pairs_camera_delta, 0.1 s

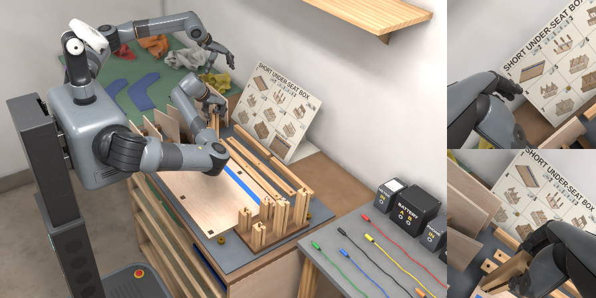R -40 -132 1789, -1 78 62, 84 -33 43, 25, tips 17 26 123, 25 67 124, 6 67 124, -14 43 56. L -17 -347 1888, -1 78 63, -89 28 -36, 96, tips 17 13 122, 29 -106 123, 6 -107 125, -18 -107 121. Base. Camera 1196, 1 -78 -62

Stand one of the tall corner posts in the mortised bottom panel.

R: position x=-1 y=+3 z=+3 rotation rx=-0.5 ry=+0.4 rz=+0.3 grip=-15 thumb thumb_x=+4 thumb_y=+31 thumb_z=-12 index index_x=-1 index_y=-17 index_z=-5 middle middle_x=+0 middle_y=-16 middle_z=-6 ring ring_x=+0 ring_y=+0 ring_z=+0 | L: position x=+0 y=+0 z=+0 thumb thumb_x=+0 thumb_y=+0 thumb_z=+0 index index_x=+0 index_y=+0 index_z=+0 middle middle_x=+0 middle_y=+0 middle_z=+0 ring ring_x=+0 ring_y=+0 ring_z=+0 | base forward=+0 left=+0 turn_left=+0.0
